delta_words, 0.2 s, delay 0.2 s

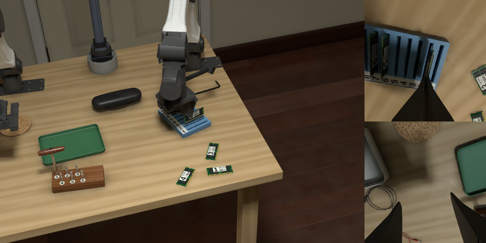R -546 1063 1282, -1 100 7, 98 -1 17, 75. L -22 1128 1385, 0 100 0, 55 1 -84, 3. Camera 1183, -3 64 77, 100 4 0

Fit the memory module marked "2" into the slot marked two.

L down 9 tipaway 0 close 3
